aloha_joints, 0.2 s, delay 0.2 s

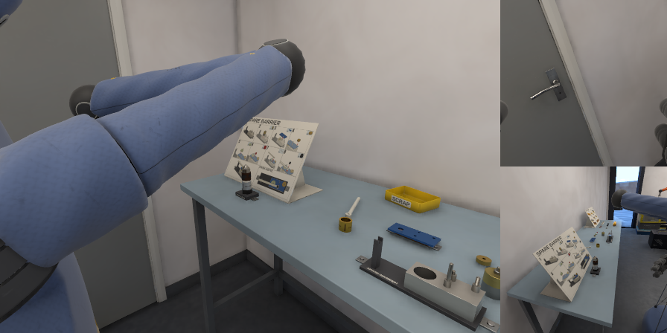R joints 108 -4 -83 141 -70 -65 -78, 404 377 235, 47 87 -16, 79 -49 -37, 152, tips 0 -91 177, 15 89 178, -15 89 178. Torso joints 532. Base. Camera 141 -574 389, 63 72 -28, 74 -67 -3
[1.883, -0.078, -1.447, 2.454, -1.217, -1.138, -1.354, 1.00, 0.000, -0.091, 0.177, 0.015, 0.089, 0.178, -0.015, 0.089, 0.178, 0.532, 0.000, 0.000, 0.000]

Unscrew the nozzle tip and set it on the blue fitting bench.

[1.850, -0.002, -1.395, 2.447, -1.191, -0.990, -1.151, 0.81, 0.000, -0.074, 0.176, 0.015, 0.069, 0.178, -0.015, 0.069, 0.178, 0.532, 0.000, 0.000, 0.000]
